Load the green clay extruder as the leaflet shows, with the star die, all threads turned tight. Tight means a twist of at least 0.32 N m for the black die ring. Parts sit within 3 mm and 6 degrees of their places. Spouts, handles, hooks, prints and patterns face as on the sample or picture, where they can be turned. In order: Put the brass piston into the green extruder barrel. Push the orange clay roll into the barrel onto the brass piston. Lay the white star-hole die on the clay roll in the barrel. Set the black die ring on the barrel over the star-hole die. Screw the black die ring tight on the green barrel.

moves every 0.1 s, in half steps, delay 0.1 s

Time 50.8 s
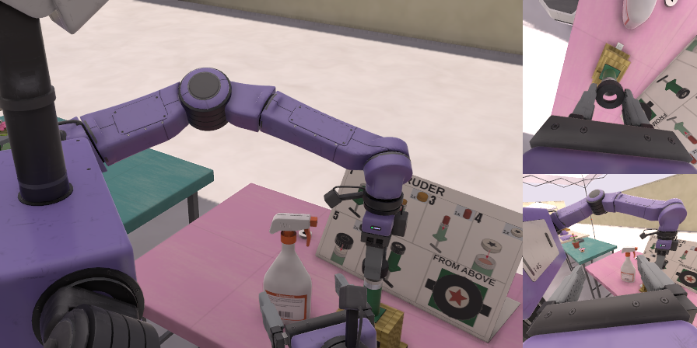C528 R514628409474507596596492527094e468648302 L553672477499600500534500594046e476598504

L500524500
L498522501
L500518500
L500512500
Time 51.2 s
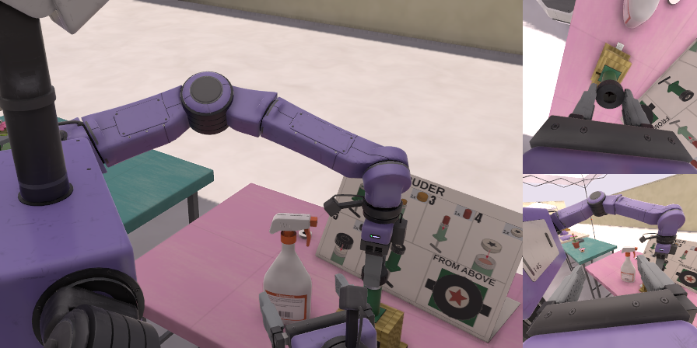C528 R514628409474507596596492527094e468648302 L553676477499600500534500594046e476600505

hold
hold
hold
L501504502500528500500
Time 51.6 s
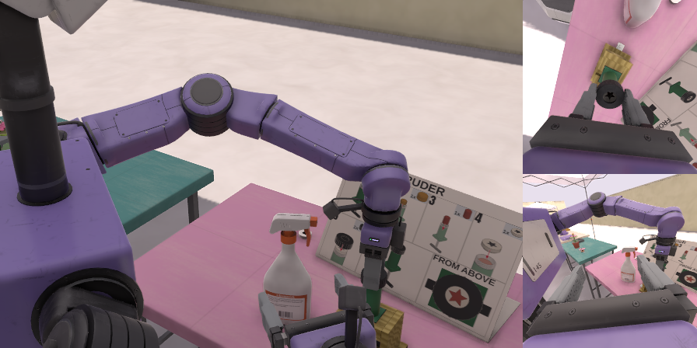C528 R513628409474507596596492527094e468648302 L553676477500600500534500594046e477600504

L501504502500560500500
L501504502500596500500
L501504502500620500500
L501504502498634501500
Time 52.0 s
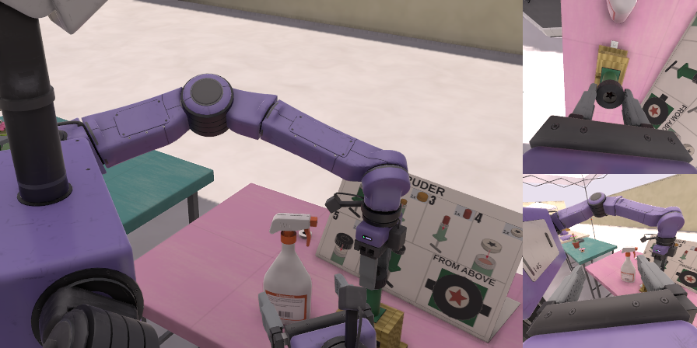C528 R514628409474507596596492527094e468648302 L553676477500600501577500564046e477600505

L501504502498640501500
L501504502498640501500
L500504500500640500500
L500504500500640500500
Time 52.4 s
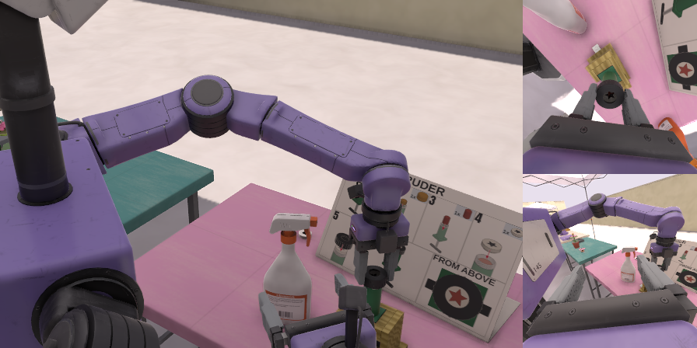C528 R514628409474507596596492527094e468648302 L553676477500600500600500500046e477601505

L500504500500640500500
L500504500500640503500
L500504500500640503500
L500504500500640503500
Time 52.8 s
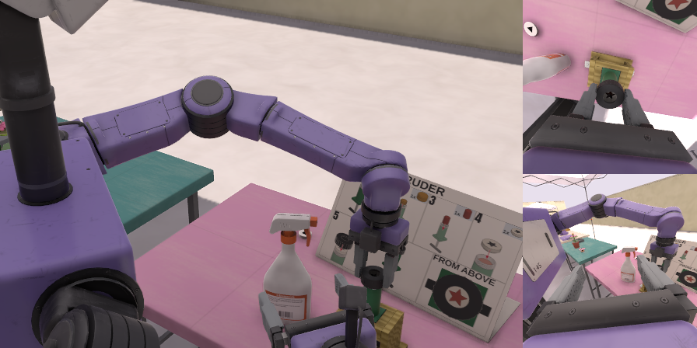C528 R514628409474507596596492527094e468648302 L553677477500600501563501422046e477602506

L498504501498642501500
L498504501498642501500
L498504501498642501500
L498504501501640502500
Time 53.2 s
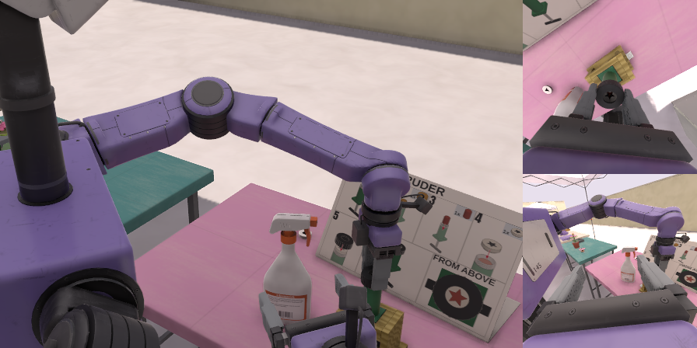C528 R514628409474507596596492527094e468648302 L553677477500600500497500400046e476602506

L498504501501640502500e502498496
L498504501501640502500
L498504501501640502500
L500504503501640502500
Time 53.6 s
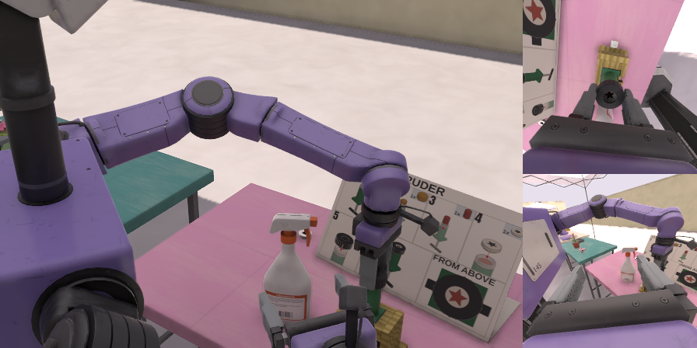C528 R514628409474507596596492527094e468648302 L553677477500600500421500439046e477602506

L500504503501640502500
L500504503501640502500
L501504502500640500500
L501504502500640500500
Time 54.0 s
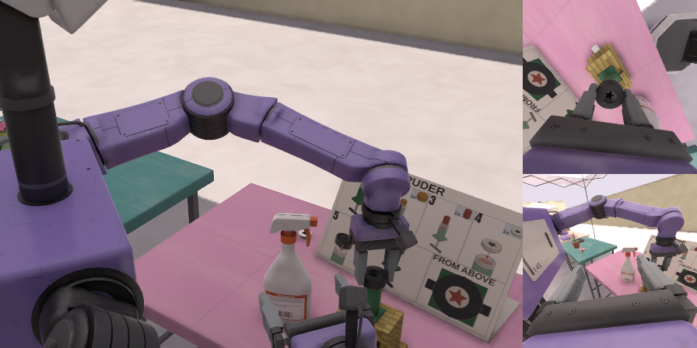C528 R514628409474507596596492527094e468648302 L553677477500600500400500504046e477603506

L501504502500642500500
L501504502500642500500
L501504502500638500500
L501504502500624500500
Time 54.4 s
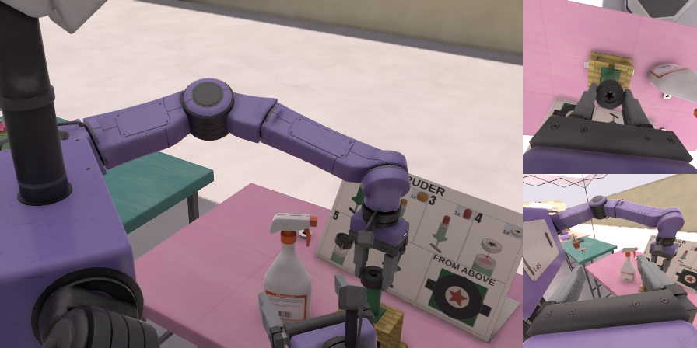C528 R513628409474507596596492527094e468648302 L553677477500600500440500580046e477603506

L501504502500606500510
L501504502500570500500
hold
L500498500500512500500
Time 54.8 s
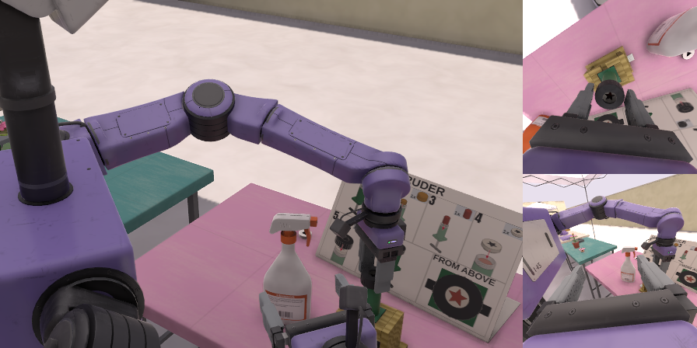C528 R514628409474507596596492527094e468648302 L553677477500600500475500597056e477603507

L499498498500498500500
L499498498500470500500
L500500500500438500500
L500500500500402500500
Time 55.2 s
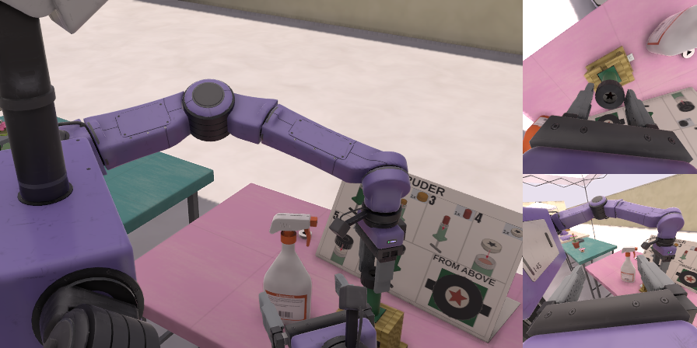C528 R514628409474507596596492527094e468648302 L553677477499600500457500590056e477603506

L498500501502376499500e500494497
L498500501502362499500
L500498500502356499500
L500500500500354500500
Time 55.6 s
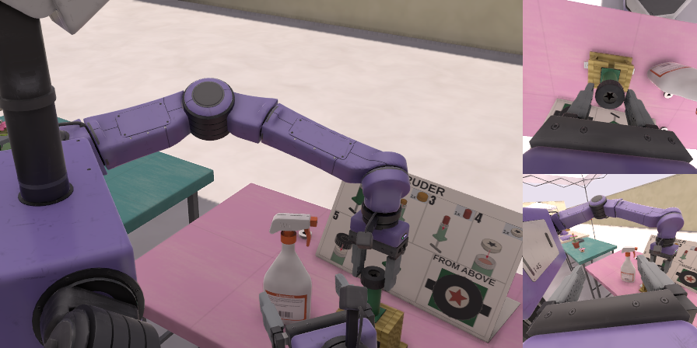C528 R514628409474507596596492527094e468648302 L553677477500600501406499535056e477603506

L500500500500354500500
L500500500500354500500
L500500500500354500500
L500498500502354499500
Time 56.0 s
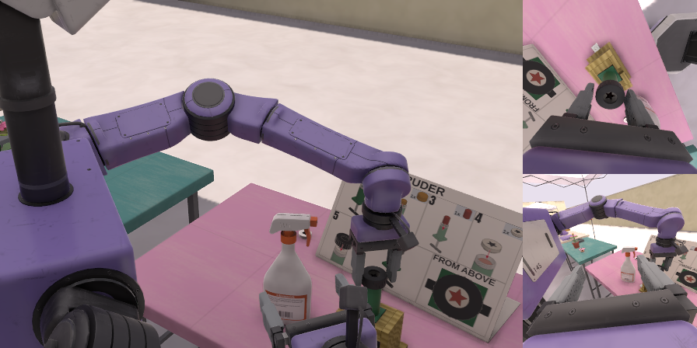C528 R514628409474507596596492527094e468648302 L553677477499600500411499454056e477603506

L500498500502354499500e499494498
L498498501502354499500
L500500500502354499500
L498500501502354499500
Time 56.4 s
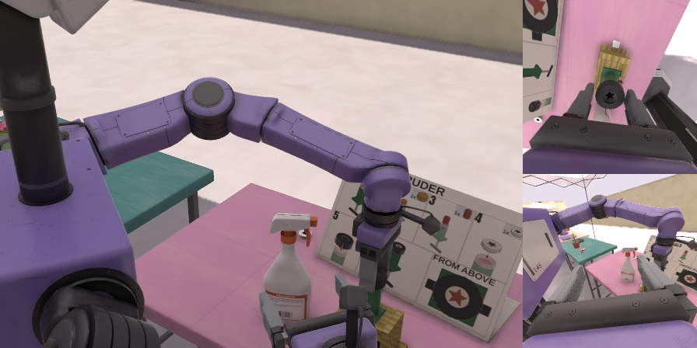C528 R514628409474507596596492527094e468648302 L553677477499600501465500406056e477602506

L500500500502354499500
L500500500500354500500
L500498500500354500500e499494496
L500500500500354500500
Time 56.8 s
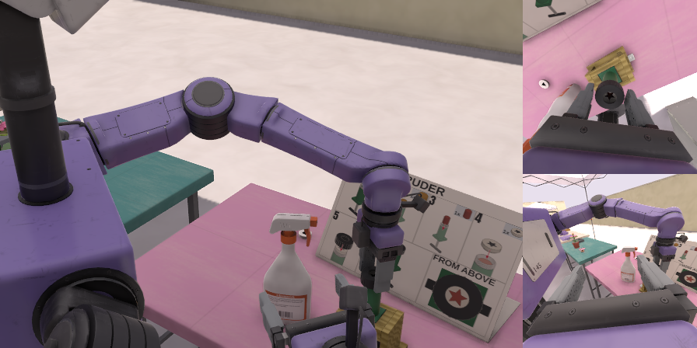C528 R514628409474507596596492527094e468648302 L553677477499600500555501417056e477602506

L500498500502354499500
L500498500502354499500
L500498500502358499500
L498500501500372500500
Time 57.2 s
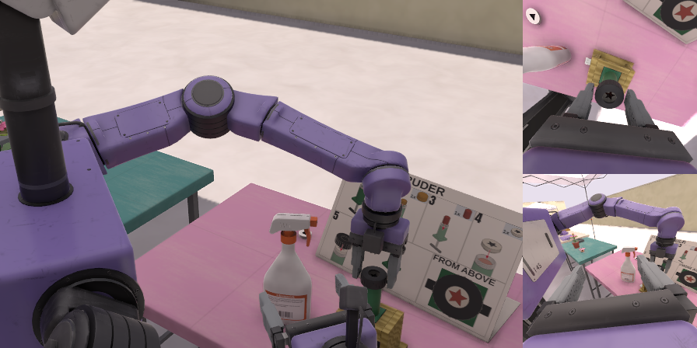C528 R514628409474507596596492527094e468648302 L553677477500600501599500484056e477601505

L498500501500392500500
L500500500500428500500
hold
hold
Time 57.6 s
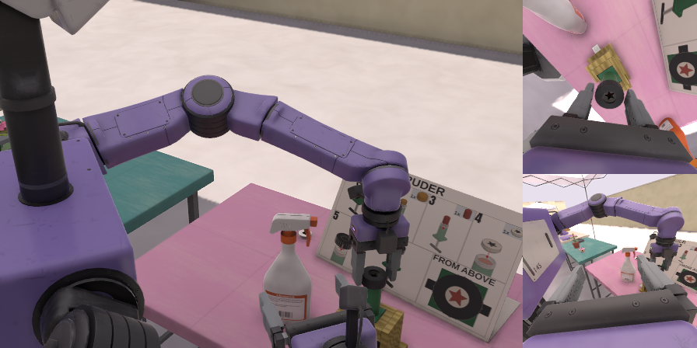C528 R514628409474507596596492527094e468648302 L553677477500600500597500524056e477601505

hold
hold
L498500501500500500486
hold
hold
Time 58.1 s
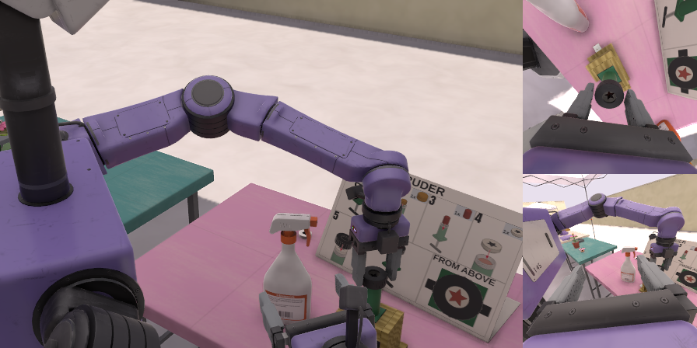C528 R514628409474507596596492527094e468648302 L553677477499600500597500524047e477601505

hold
L500500500500506500495
L500500500500530500500
L500500500500562500500
L500500500500596500500
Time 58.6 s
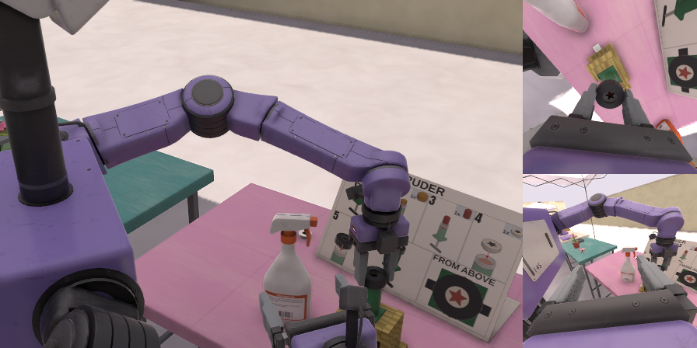C528 R514628409474507596596492527094e468648302 L553677477500600500599500516047e477601505

L500500500500622500500
L500500500498636501500
L500500500498642501500
L500500500498644501500
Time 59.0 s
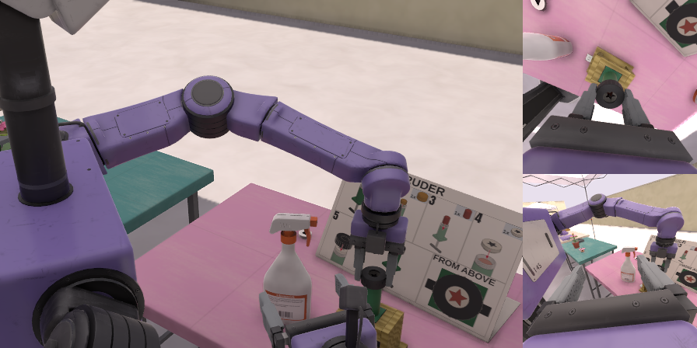C528 R514628409474507596596492527094e468648302 L553677477500600500582500442047e477602506

L498500501500644500500
L498500501500644500500
L498500501500644500500
L500500500500644503500
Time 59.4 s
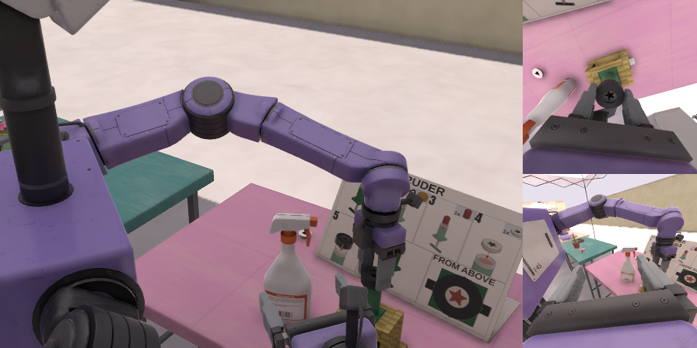C528 R514628409474507596596492527094e468648302 L553677477500600500523500403047e476602506

L500500500500644503500e501496492
L500500500501642502500
L500500500500644500500
L498500501500644500500
